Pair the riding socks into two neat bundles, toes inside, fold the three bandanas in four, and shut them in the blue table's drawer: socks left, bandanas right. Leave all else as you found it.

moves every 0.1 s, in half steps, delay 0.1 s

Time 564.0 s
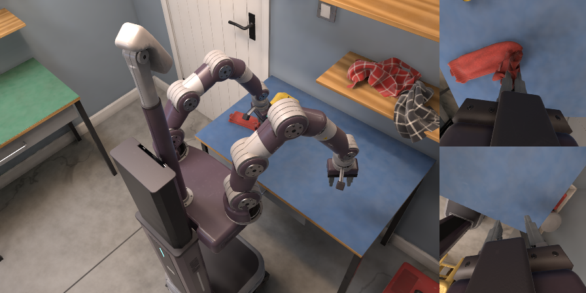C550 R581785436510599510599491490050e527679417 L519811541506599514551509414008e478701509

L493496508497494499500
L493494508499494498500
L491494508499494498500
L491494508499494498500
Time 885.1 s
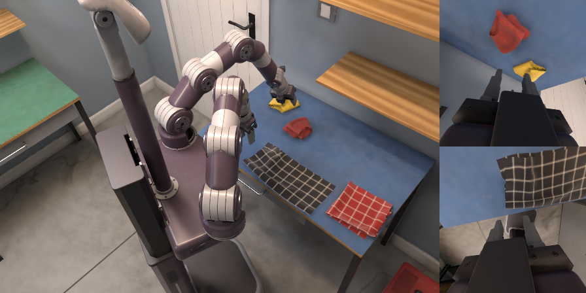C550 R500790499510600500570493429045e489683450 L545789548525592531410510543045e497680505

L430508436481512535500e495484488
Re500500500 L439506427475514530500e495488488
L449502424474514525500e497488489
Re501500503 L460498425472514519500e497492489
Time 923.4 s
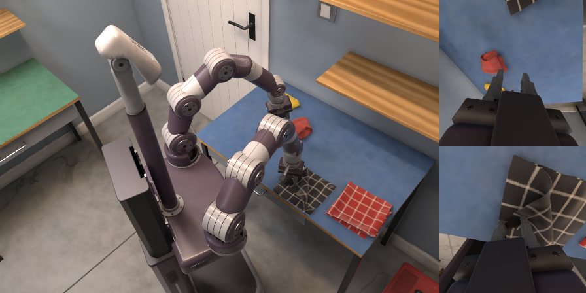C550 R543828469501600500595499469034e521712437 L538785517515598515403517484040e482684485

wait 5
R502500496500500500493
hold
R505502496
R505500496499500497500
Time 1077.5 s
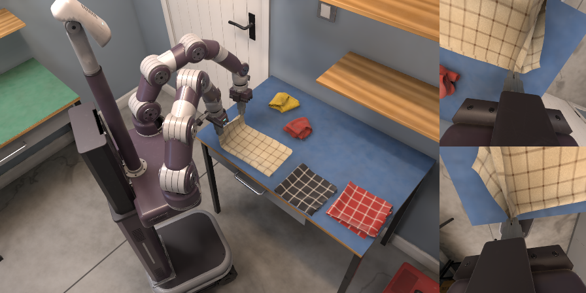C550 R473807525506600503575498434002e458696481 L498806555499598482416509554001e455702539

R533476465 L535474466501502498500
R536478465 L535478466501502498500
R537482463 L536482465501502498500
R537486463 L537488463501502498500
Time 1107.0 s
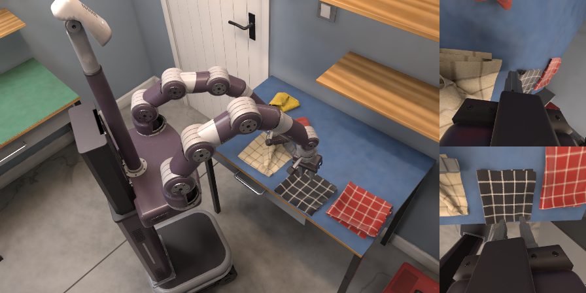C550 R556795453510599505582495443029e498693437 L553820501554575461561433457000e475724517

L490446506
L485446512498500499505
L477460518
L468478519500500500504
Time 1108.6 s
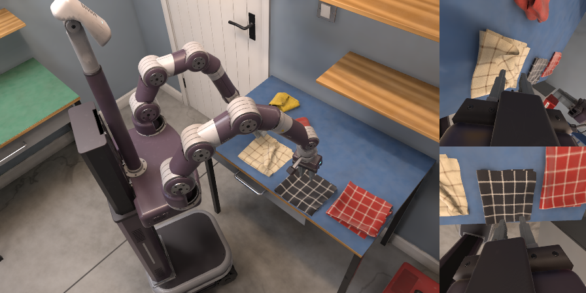C550 R556795453510599505582495443029e498693437 L516812523555574461561433457035e456708533

L474530520500498500497
L482520513
L490510506
hold
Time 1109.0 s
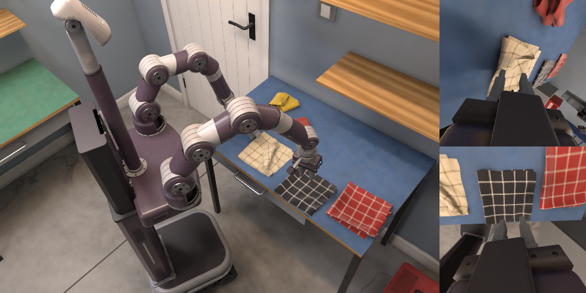C550 R556795453510599505582494443029e498693437 L512818527555574461561433458032e455712536

hold
hold
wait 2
L501500498504500506496
L505500494507498513490
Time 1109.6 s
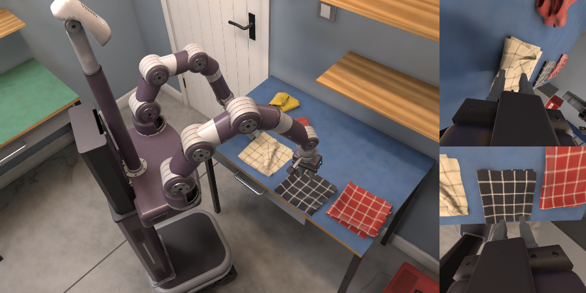C550 R556795453510599505582494443029e498693437 L512818527553576463562435457028e456711536

L508502488513496518500
L511502488515496523493
L511500488516496526500
L513500489517494524494
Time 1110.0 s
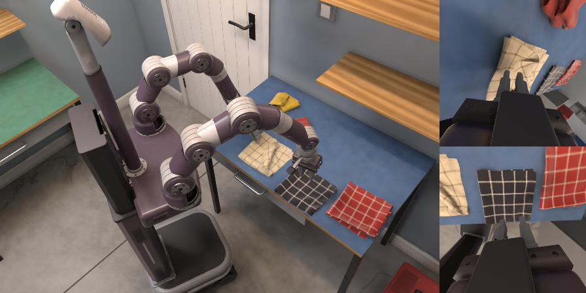C550 R556795453510599505582494443029e498693437 L514819525541587472573451453015e461707530

L513502489517494524500
L514502487516496526500
L516500486517496524500
L518500487516494522492
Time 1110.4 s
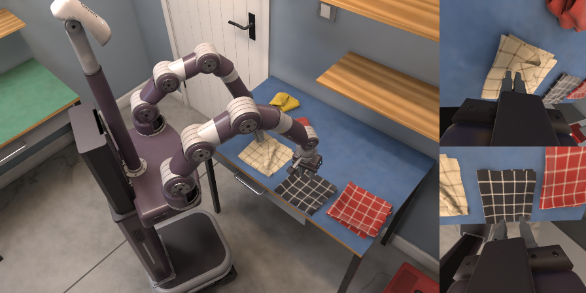C550 R556795453510599505582494443029e498693437 L518820522524596484582472451008e470704523

L520504488512494515500
L522510489508496511500
L518516491
L512520495502500501500
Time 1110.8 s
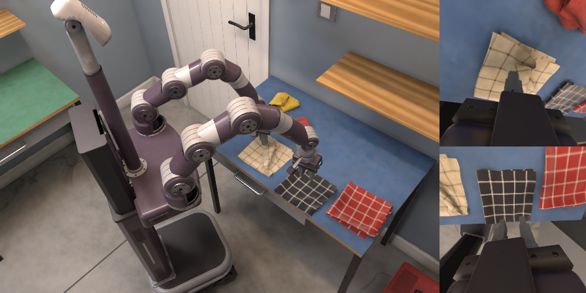C550 R556795453510599505582494443029e498693437 L522822519515598491586483452000e474708518

L506518496
L501514498
L497506501
hold
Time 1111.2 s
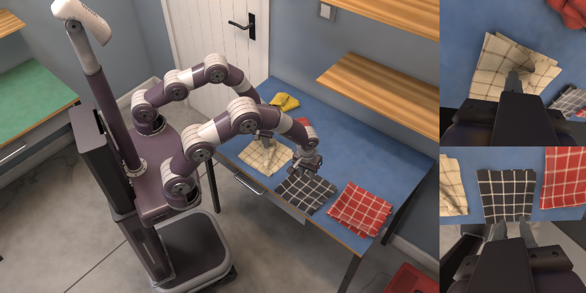C550 R556795453510599505582494443029e498693437 L523826519515598492586483452000e475711518

hold
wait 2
L498496499
hold
L497496501
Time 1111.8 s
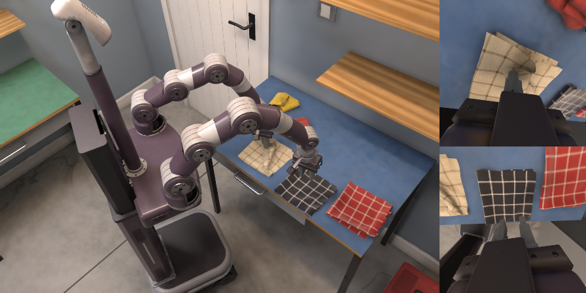C550 R556795453510599505582494443029e498693437 L523825519515598492586483452000e475711518

L497496501
L497496501
L497496501
hold
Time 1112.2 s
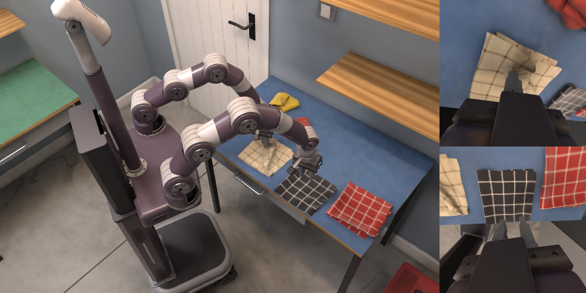C550 R556795453510599505582494443029e498693437 L523825519515598492586483452000e475711518

L497496501
hold
L497496501
hold
L498496499
L498496499
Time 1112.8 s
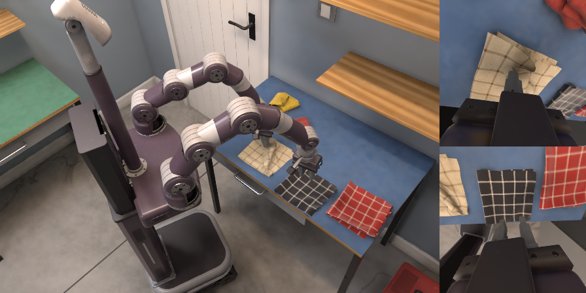C550 R556795453510599505582494443029e498693437 L523824519515598492586483452000e475710518

L497496501
L497496501
L500496500
L506496496
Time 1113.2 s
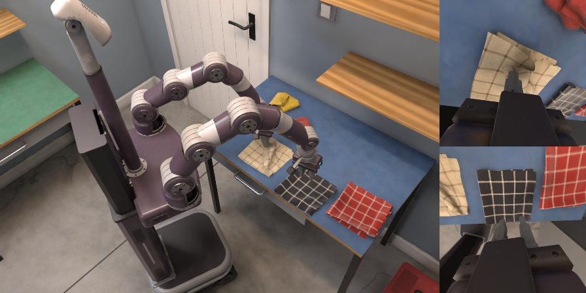C550 R556795453510599505582494443029e498693437 L523824519515598492586483452000e475710518

L510496494
L510496494
L510496494
L509494496
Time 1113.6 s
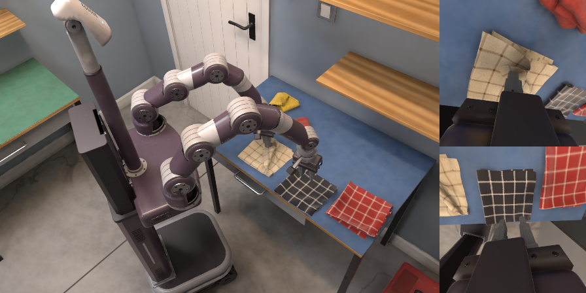C550 R556795453510599505582494443029e498693437 L525823518515598492586483452000e475711517

L511494497
L510496494
L510496494
L510494494
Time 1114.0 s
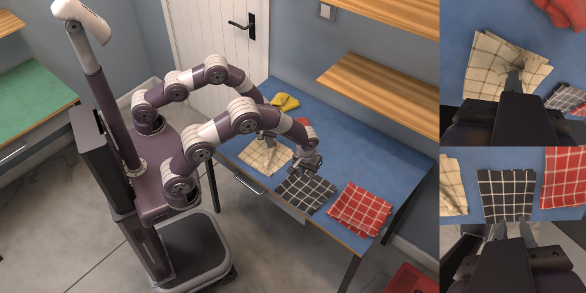C550 R556795453510599505582494443029e498693437 L528823517515599492586483452000e476712516

L510494494
L509496496
L509496496
L510496494
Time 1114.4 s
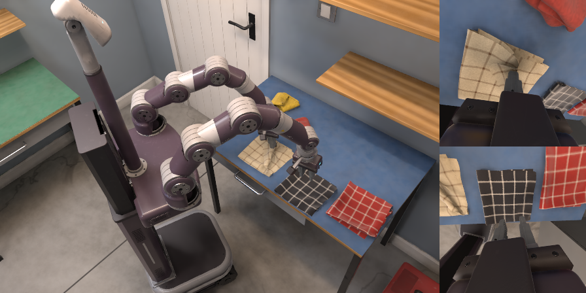C550 R556795453510599505582494443029e498693437 L531822516515599492586483452000e476713515

L510494494
L510494494
L510494494
L509496496
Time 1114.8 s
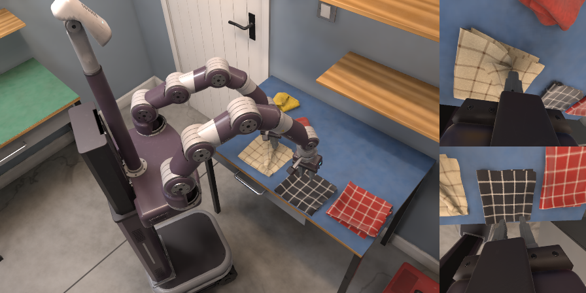C550 R556795453510599505582494443029e498693437 L533821514515599492586483452000e477714514

L509496496
L509496496
L512494495
L510494494
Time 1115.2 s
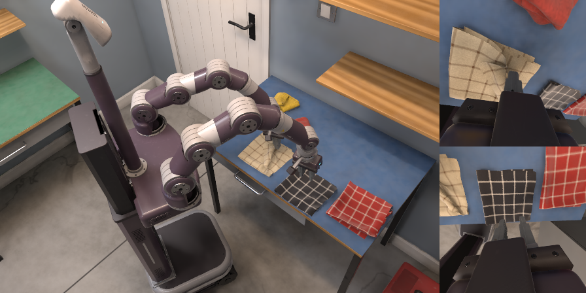C550 R556795453510599505582494443029e498693437 L536821513515599492586483452000e478715514

L510494494
L510496494
L510496494
L509494496
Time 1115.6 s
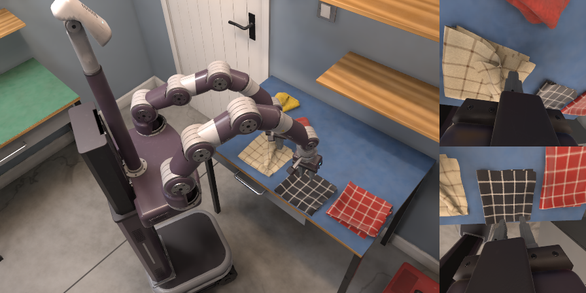C550 R556795453510599505582494443029e498693437 L539820512515599492586483452000e478717513

L509494496
L509494496
L506496496
hold
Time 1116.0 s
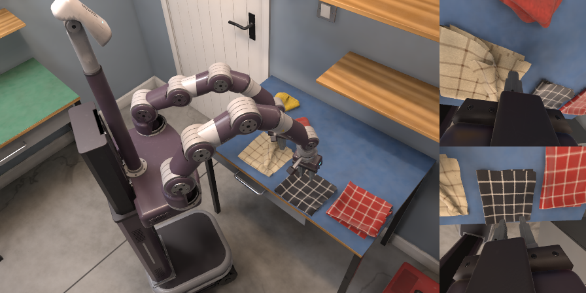C550 R556795453510599505582494443029e498693437 L541819511515599492586483452000e479718512

hold
hold
L483498507
L465498516
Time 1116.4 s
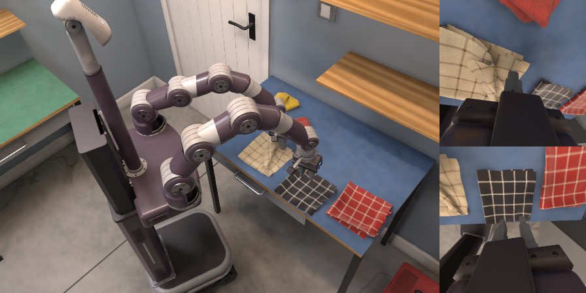C550 R556795453510599505582495443029e498693437 L541819511515598492586483452000e479718512

L452498523
R497498501 L446498526
L447498524
L454498524
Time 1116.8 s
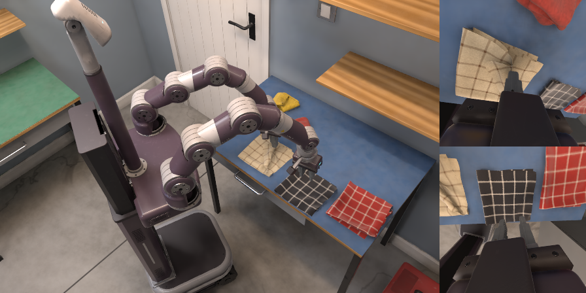C550 R556795453510599505582495443029e498693437 L530819516516598492586482452000e475710516

L464498517
L471498512
L480500508
L490504506
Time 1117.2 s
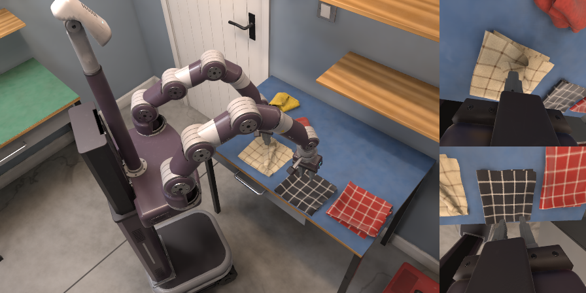C550 R556795453510599505582495443029e498693437 L524819519516598492586482452000e473707518

L495518502
L496530500
L497528501
L499518502
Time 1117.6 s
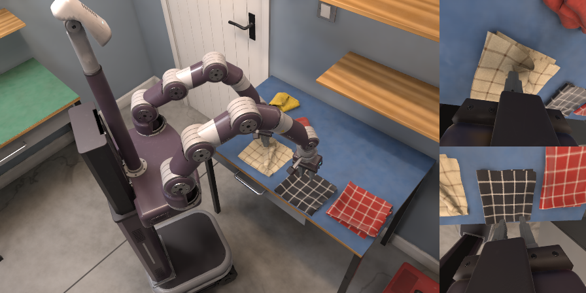C550 R556795453510599505582494443029e498693437 L523824519515598492586483452000e475711518

L497510501
hold
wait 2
L498498499
hold
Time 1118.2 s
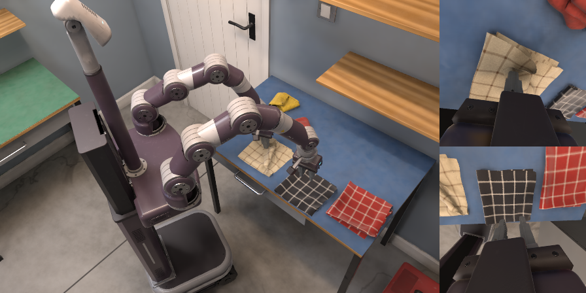C550 R556795453510599505582494443029e498693437 L523826519515598492586483452000e475712518

L498500499
hold
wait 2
L497500501
hold
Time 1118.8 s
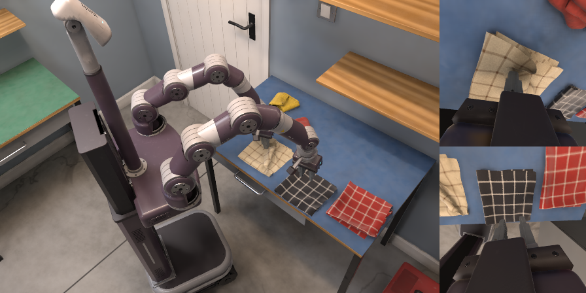C550 R556795453510599505582494443029e498693437 L523826519515598492586483452000e475712518

hold
hold
L500500500
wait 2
L497498501
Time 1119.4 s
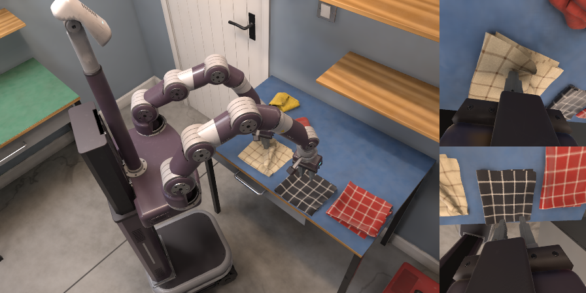C550 R556795453510599505582494443029e498693437 L523827519515598492586483452000e476712518

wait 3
L497502501
L497504501
L496504503
hold
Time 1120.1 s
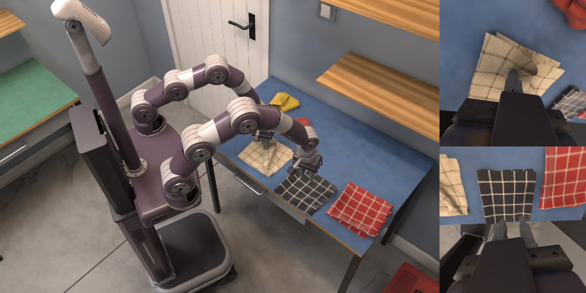C550 R556795453510599505582494443029e498693437 L523827519515598492586483452000e476713518

L497498501
hold
L498500499
hold
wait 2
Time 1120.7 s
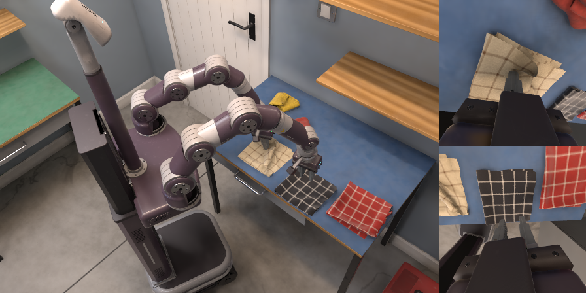C550 R556795453510599505582494443029e498693437 L523828519515598492586482452000e476713518

L497500501
hold
hold
L498500499
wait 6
L500500500
L504500497
L509500496
L510500494
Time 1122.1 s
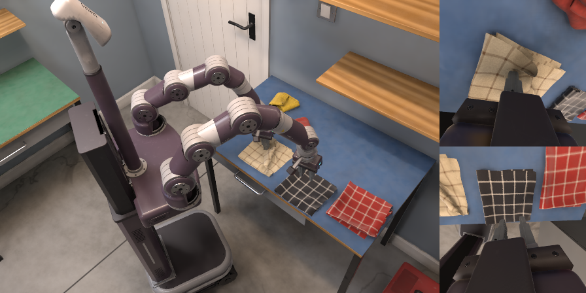C550 R556795453510599505582494443029e498693437 L524828519515598492586483452000e476714518

L510498494
L512498495498500499500
L513498493
L510498494
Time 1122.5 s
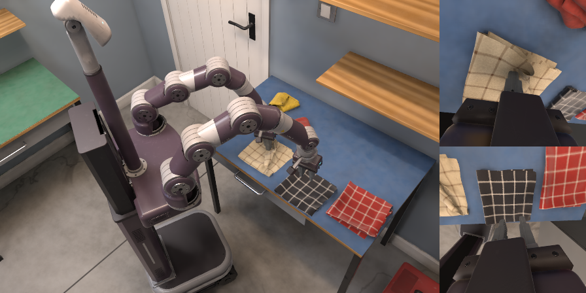C550 R556795453510599505582494443029e498693437 L527828518515598491586482452000e477715517

L512498495
L512498495
L510498494
L510498494
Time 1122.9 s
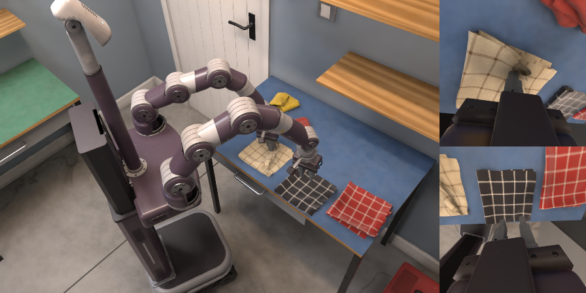C550 R556795453510599505582494443029e498693437 L529828516515598491586482452000e478717516

L510498494
L512498495
L512498495
L510498494
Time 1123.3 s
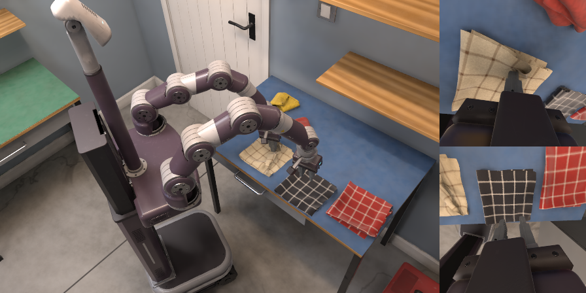C550 R556795453510599505582494443029e498693437 L532828515515598491586482452000e478718515

L510498494
L510498494
L510498494
L510498494
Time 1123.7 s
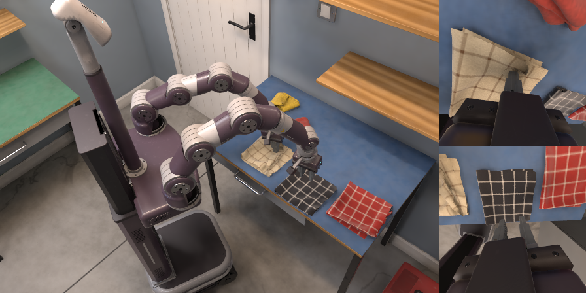C550 R556795453510599505582494443029e498693437 L535827514515598491586482452000e479720514

L510498494
L512498495
L510498494
L512498495
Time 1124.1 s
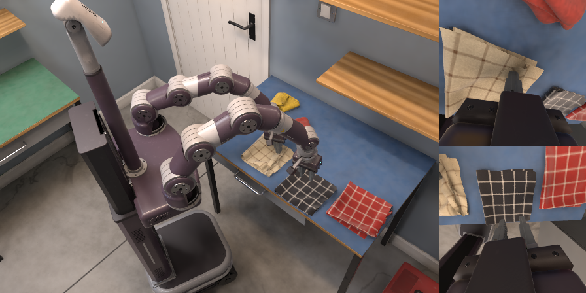C550 R556795453510599505582494443029e498693437 L537827512515598491586482452000e479721514

L510500494
L510498494
L510498494
L512498495
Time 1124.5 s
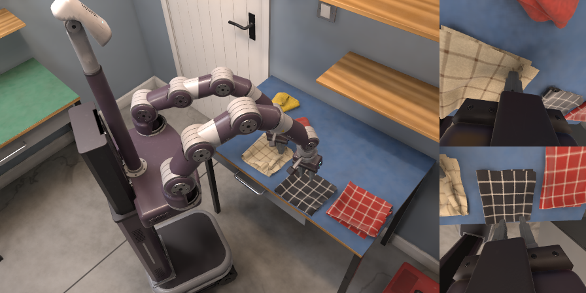C550 R556795453510599505582494443029e498693437 L540827511515598491586482452000e480724512

L509498496
hold
L500498500
hold
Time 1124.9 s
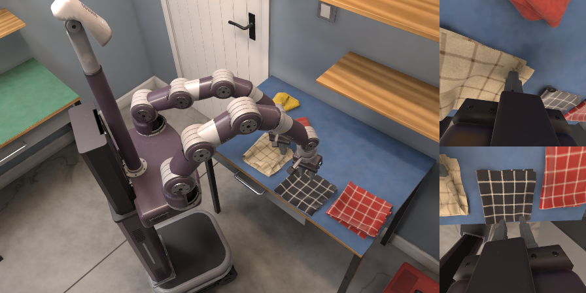C550 R556795453510599505582495443029e498693437 L542827510515598491586482452000e481725512

hold
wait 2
L506492496
L515486492
L528480485
